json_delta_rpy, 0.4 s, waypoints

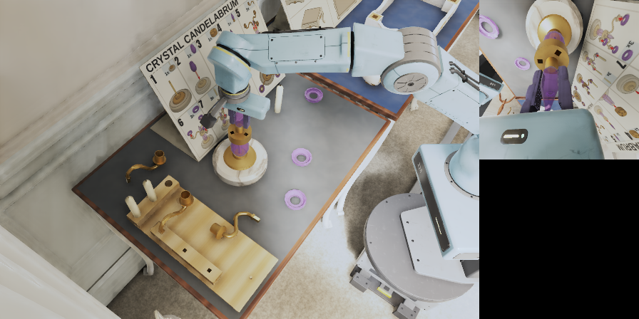R 717 -43 182, 0 0 -100, 91 -41 0, 23. Camera 708 526 878, 0 -55 -84, -100 1 -1

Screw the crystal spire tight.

{"arm": {"position": {"x": -1.8, "y": -1.2, "z": -1.0}, "rotation": {"roll": 0.5, "pitch": -0.5, "yaw": -11.5}, "grip": 0.00}}
